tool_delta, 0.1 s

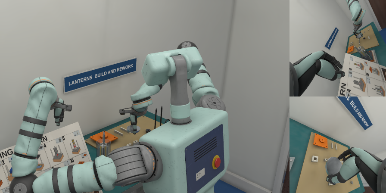R -8 808 1572, 0 100 1, -15 -1 99, 36, tips 12 7 105, 13 74 106, 5 38 53. L -264 633 1261, 1 99 17, -5 17 -98, 9, tips 13 -29 105, 18 -50 105, 4 -50 106. Base. Camera 957, 2 39 92, 100 -5 0

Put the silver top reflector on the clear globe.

R538471482501500481485t500513499i501486500m500500500 L500500500500500500499i500500499m500500500 B500500500
